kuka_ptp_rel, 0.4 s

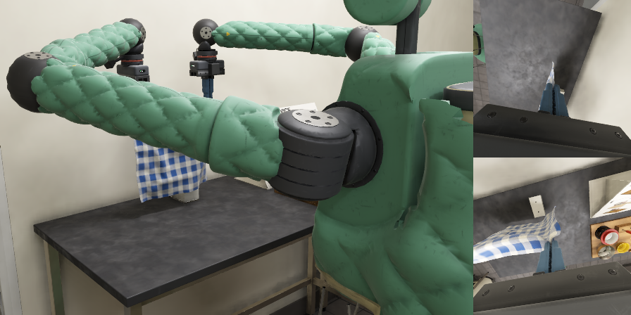R joints 109 33 -98 86 -74 94 -129, 865 -134 357, -1 0 -100, 2 -100 0, 2. L joints 103 34 -89 87 101 -99 145, 860 139 357, 0 -1 -100, 100 1 0, 2. Torso joints 678. Base. Camera -460 851 583, 74 -62 -25, -64 -77 -1

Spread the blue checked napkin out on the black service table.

R: GRIP(0.0)
L: PTP_REL {A1 -0.01, A2 0.06, A3 0.00, A4 0.05, A5 -0.02, A6 0.01, A7 0.00}
L: GRIP(5.2)
